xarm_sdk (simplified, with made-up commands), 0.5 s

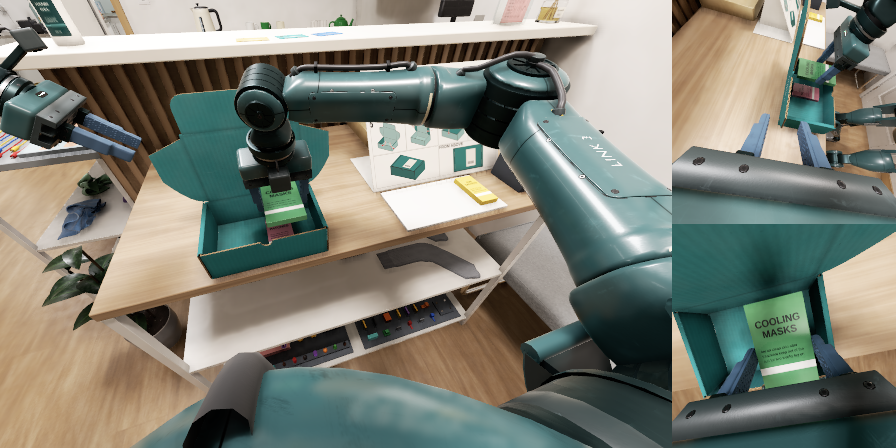R 505 -43 931, 25 0 -97, -1 -100 0, 74. L 601 192 1034, 0 -74 -67, -100 0 -1, 40. Base. Head -18 44. Camera 107 -25 1237, 68 -22 -69, -31 -95 0
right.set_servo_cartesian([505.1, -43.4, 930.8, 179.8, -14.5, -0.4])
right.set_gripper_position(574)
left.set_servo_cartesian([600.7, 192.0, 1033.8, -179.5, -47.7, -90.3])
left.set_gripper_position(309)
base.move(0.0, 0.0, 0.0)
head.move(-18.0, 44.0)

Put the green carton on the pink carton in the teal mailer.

right.set_servo_cartesian([507.5, -25.6, 923.4, 180.1, -14.7, -0.3])
right.set_gripper_position(529)
left.set_servo_cartesian([600.8, 191.7, 1034.2, -179.5, -47.7, -90.3])
